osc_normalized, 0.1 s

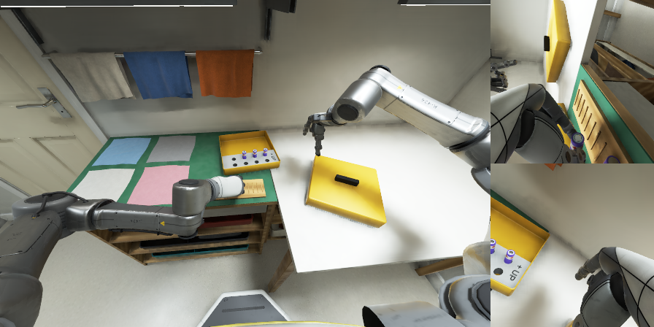R 612 -284 177, 0 0 -100, 100 0 0, 74, tips 9 -10 133, 17 112 134, 7 47 80, -11 44 71. L 517 18 55, 70 3 -71, -7 100 -3, 6, tips 16 -34 134, 17 -64 135, 7 -47 71, -11 -45 64. Base. Head -4 45. Camera 136 -6 563, 70 -4 -71, -6 -100 0

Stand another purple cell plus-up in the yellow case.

[0.000, 0.000, 0.000, 0.000, 0.000, 0.000, -0.42, 0.000, 0.000, 0.000, 0.000, 0.000, 0.000, 0.000, 0.000, 0.000, 0.000, 0.000, 0.000, 0.017, 0.001, 0.037, -0.066, 0.045, 0.069, 1.00, 0.000, 0.000, 0.000, 0.000, 0.000, 0.000, 0.000, 0.000, 0.000, 0.000, 0.000, 0.000, 0.000, 0.000, 0.000, 0.000, 0.000]
